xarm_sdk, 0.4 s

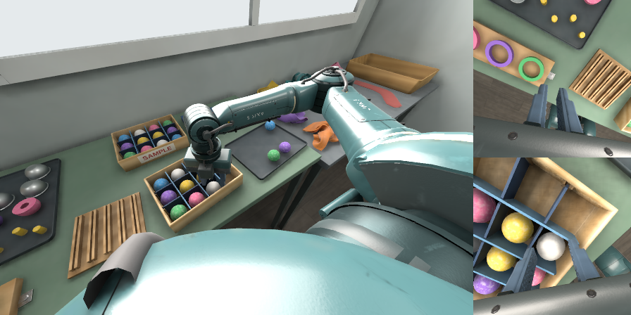R 360 -108 59, 0 -1 -100, -56 -83 1, 46. L 369 379 224, 0 0 -100, 33 -94 0, 15. Base. Head -29 48. Camera 97 -39 456, 58 -33 -74, -49 -87 0
right.set_servo_cartesian([360.0, -107.8, 58.9, 179.7, -0.3, -34.0])
right.set_gripper_position(357)
left.set_servo_cartesian([369.4, 379.2, 224.1, -180.0, 0.1, 19.3])
left.set_gripper_position(114)
base.move(0.0, 0.0, 0.0)
head.move(-29.5, 47.9)

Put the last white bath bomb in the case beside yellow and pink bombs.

right.set_servo_cartesian([360.7, -106.8, 75.0, 179.6, -0.2, -33.9])
right.set_gripper_position(360)
left.set_servo_cartesian([370.0, 379.1, 223.9, -180.0, 0.2, 19.3])
base.move(0.1, -0.2, 0.0)
head.move(-29.4, 47.9)
